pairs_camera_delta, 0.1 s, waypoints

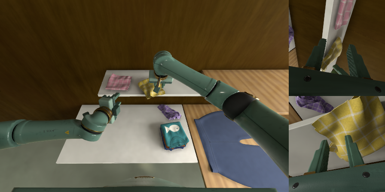R 82 -59 641, 4 34 94, -100 -4 6, 30. L -130 15 564, 21 -43 88, 2 -90 -44, 38. Base. Head 0 48. Camera 1645, 0 -67 -74

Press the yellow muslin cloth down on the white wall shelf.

R: position x=+8 y=+1 z=-1 rotation rx=-0.4 ry=-1.7 rz=-2.0 | L: position x=+0 y=+1 z=+1 | base forward=+0 left=+0 turn_left=+0.0 | head pan=-0.2 tilt=+0.0
